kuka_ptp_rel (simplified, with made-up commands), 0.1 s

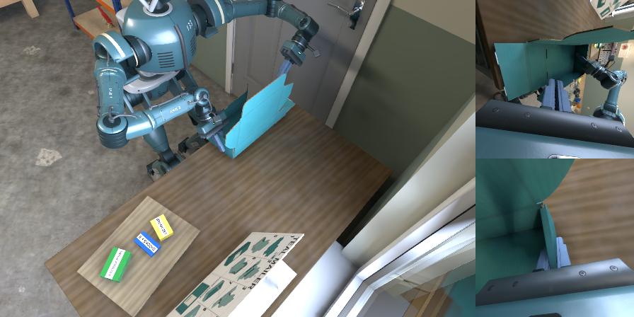R joints 90 36 -98 123 50 -82 91, 467 -95 27, 58 2 -81, 3 -100 -1, 9. L joints 53 74 -41 106 127 -75 16, 426 251 134, 11 -78 -62, -22 -63 75, 4. Torso joints 258. Base. Camera 966 -598 986, -37 43 -82, 71 70 5

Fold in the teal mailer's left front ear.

R: GRIP(0.5)
L: PTP_REL {A1 1.33, A2 -0.35, A3 -0.55, A4 0.20, A5 -0.76, A6 -2.15, A7 4.45}
L: GRIP(0.0)
